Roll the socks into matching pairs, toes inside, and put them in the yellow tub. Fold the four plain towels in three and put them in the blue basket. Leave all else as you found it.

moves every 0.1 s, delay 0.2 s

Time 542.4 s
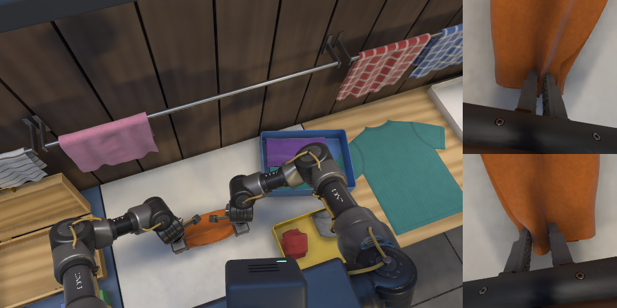C565 R504821325493600503466495594023e560723344 L456821310505600502534500406009e401723291

R501502500
hold
R501503500500500499492
hold
R501502500
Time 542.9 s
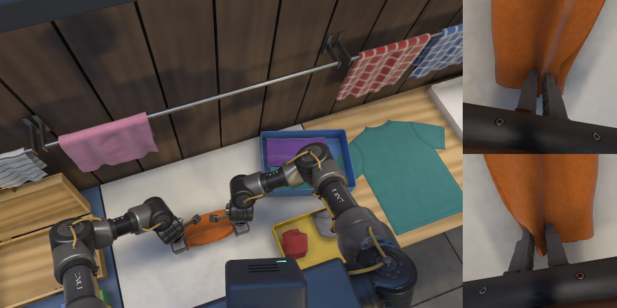C565 R504821325493600502466495594016e560723344 L456821310505600502534500406009e401723291

hold
R501502500500500500494
hold
R501502500500499500495
R501502500499499499495
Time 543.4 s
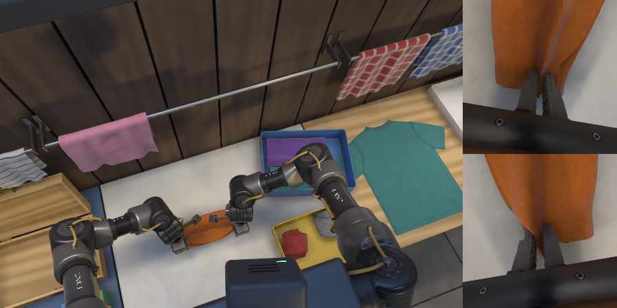C565 R504821325493600503466495594011e560723344 L456821310505600502534500406009e401723291

R501502500499500499495
hold
R501502500500500500500
hold
hold
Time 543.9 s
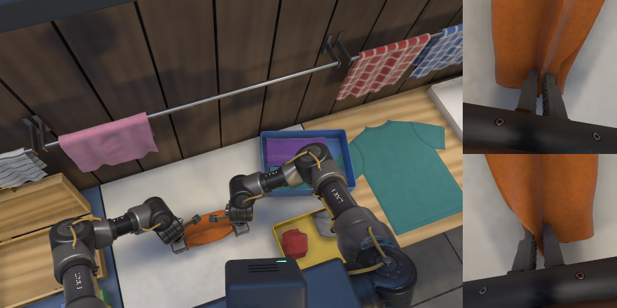C565 R504821325494600502466496594010e559723344 L456821310505600502534500406009e401723291

R501497500e498495503 L499497500
R501491501 L499491500501500500500
R500484501499500500500 L499485500502501500500
R500479501499501501500 L499480501502501500500
R500475502499501501500 L500476501502501500500e493484506
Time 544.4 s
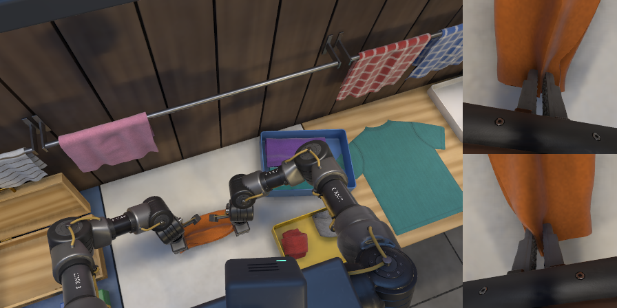C565 R504819325493600502466496594010e559721345 L456818310505600503534501406009e400722291

R500472503 L500473501502501500500
R498467507500499500500 L500468503502499500500
R497462511501497500500 L499463506502497499500
R495456518502495501500 L499456509503495499500e493471511
R495453523502494501500 L500452511503494499500e497460517
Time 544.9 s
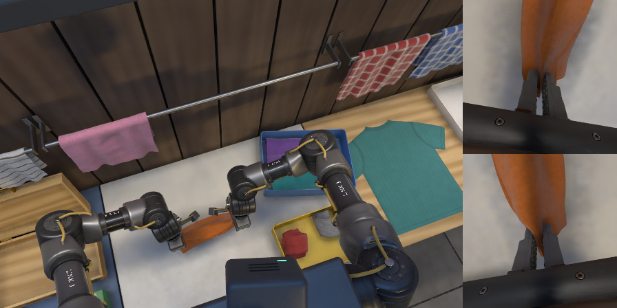C565 R504805327492600502467496594010e561714349 L456805311506600507534504406009e397714293

R495454527502493501500e499454515 L501454512503493500500e502454521
R496459527503493501500e498452514 L501459513503493500500e504453519
R496466527503494501500e501460510 L501466515503494500500e505463514
R496471527503495501500 L500471517503495501500e505471511
R497475527503496501500 L500476520503496501500e507476509
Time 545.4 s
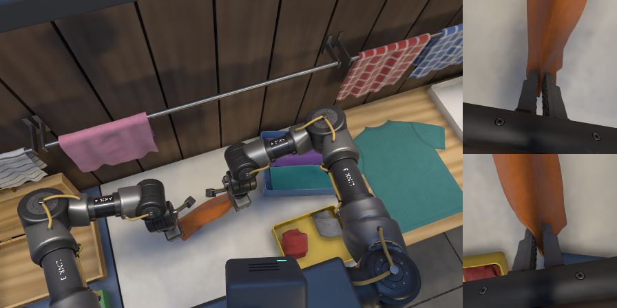C565 R501783339490599505457491590010e561695356 L456783317506599513543509410008e395695301

R498477529504496502500 L501477523503496501500e510468511
R499479528504496502500 L502479523503497501500e511470510
R499482525503496502500 L502482521504497502500e509479508
R499486521503497501500 L501486517503497501500
R499489516503498501500 L500489513503498501500
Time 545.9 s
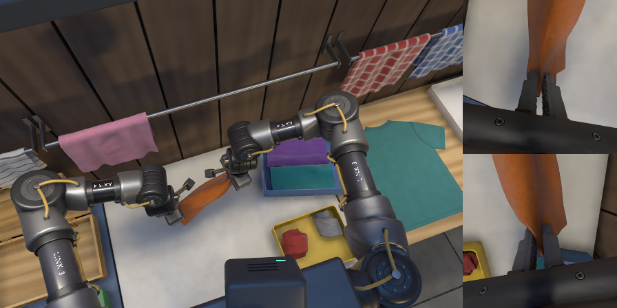C565 R500771353487599509451485586010e564683358 L456771327503598518549514414008e399680306

L499494508
R499498503 L500498503501499500500
R500500500 L500500500
hold
hold
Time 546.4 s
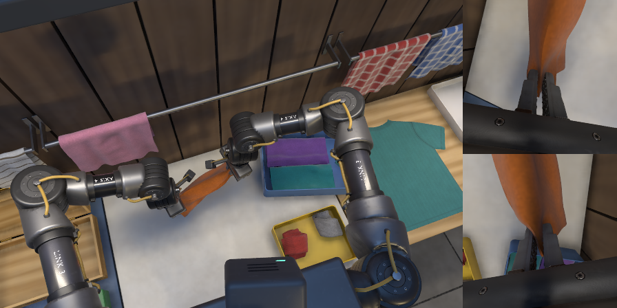C565 R500767358485598512450483585010e566679359 L457767332502598521551518416008e401677307

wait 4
L499500499 B500500498
B500500490
B500500476
L502500501 B500500461
R504500501 B500500449
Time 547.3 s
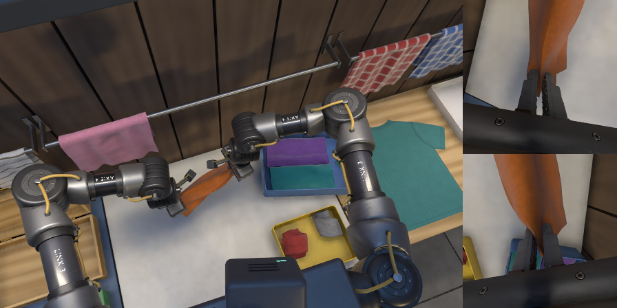C565 R502767358486598512451483586010e568679358 L458768333502598521549517415008e401677308

B500500439
L502499500500501501500 B500500432
B500500429
B500500429
B500500433
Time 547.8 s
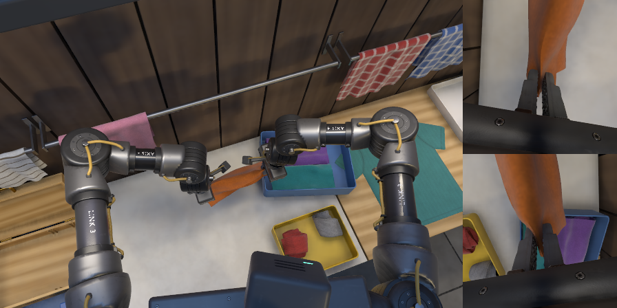C565 R536768357489598515473483595010e600679340 L487767344507598520526518405008e426677335

B500500440
R500500500500501500500 B500500448
R499499500 B500500460
L498500500 B500500474
R498499500 L497500500 B500500488
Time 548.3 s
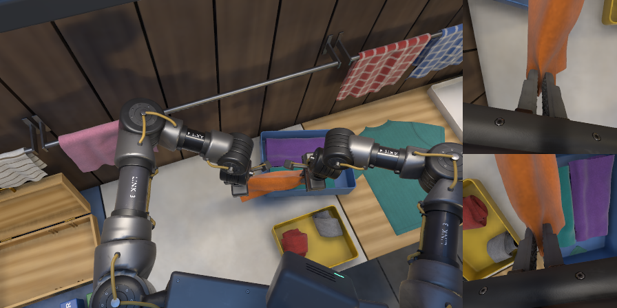C565 R563768349492598517495482598010e622679319 L512767347511598518505518402008e451677351

R497500501
hold
R499500500
hold
hold
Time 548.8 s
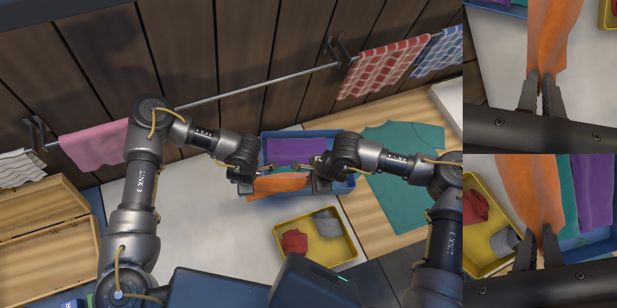C565 R565767349493598517497483598010e623679317 L514768347512598518503518402008e453677352

hold
hold
hold
hold
R504497506 L504497506
